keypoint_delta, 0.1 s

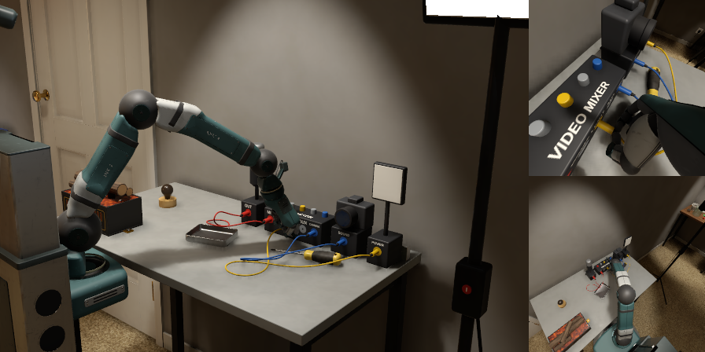R 59 638 1589, -14 83 54, 67 48 -57, 0, tips 17 38 105, 20 53 107, 6 45 63. Camera 669, 0 28 96, 100 -1 0

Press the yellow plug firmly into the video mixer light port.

R507500511499500498499500498t502510494i502488494m500500500
